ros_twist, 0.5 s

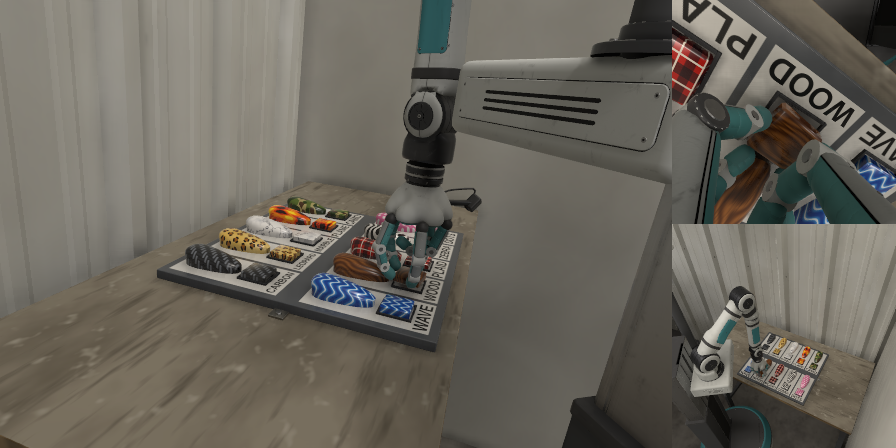R 299 166 43, 0 0 -100, -60 80 0, 46, tips 0 -29 146, -20 6 93, 18 25 149, -20 27 147, -31 -10 147. Base. Camera -316 494 330, 91 -28 -31, -27 -96 9

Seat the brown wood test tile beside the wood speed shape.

twist: {linear: {x: -0.002, y: -0.001, z: -0.010}, angular: {x: 0.00, y: 0.01, z: 0.29}}
gripper: {position: 0.031}
thumb: {thumb_x: 0.000, thumb_y: 0.000, thumb_z: 0.000}
index: {index_x: 0.000, index_y: 0.000, index_z: 0.000}
middle: {middle_x: 0.000, middle_y: 0.000, middle_z: 0.000}
ring: {ring_x: 0.000, ring_y: 0.000, ring_z: 0.000}
little: {little_x: 0.000, little_y: 0.000, little_z: 0.000}
cmd_vel: {linear: {x: 0.000, y: 0.000}, angular: {z: 0.000}}
